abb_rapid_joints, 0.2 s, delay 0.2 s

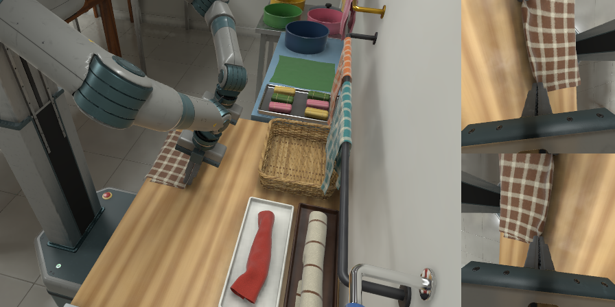R joints 72 19 -120 85 92 -60 -25, 481 -103 844, -30 0 -95, 95 1 -30, 2. L joints 55 23 -91 84 74 -81 -27, 481 95 844, -30 0 -95, -95 0 30, 3. Torso joints 928. Base. Camera 766 -798 1616, -17 73 -67, 97 25 3
T_ROB_R: MoveAbsJ [71.7,19.3,-119.6,84.6,92.1,-60.0,-25.4], vmax, fine, tool0;
T_ROB_R: g_MoveTo 2.1;
T_ROB_L: MoveAbsJ [54.6,22.9,-90.8,84.3,74.2,-80.5,-27.4], vmax, fine, tool0;
T_ROB_L: g_MoveTo 2.6;
Set_torso [928.3];
Set_base [0.0,0.0,0.0];

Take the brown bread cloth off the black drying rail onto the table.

T_ROB_R: MoveAbsJ [71.6,19.2,-119.3,83.8,92.6,-60.3,-26.3], vmax, fine, tool0;
T_ROB_R: g_MoveTo 0.0;
T_ROB_L: MoveAbsJ [54.7,22.5,-90.7,83.4,74.5,-80.7,-27.9], vmax, fine, tool0;
T_ROB_L: g_MoveTo 0.9;
Set_base [0.0,-0.1,0.0];
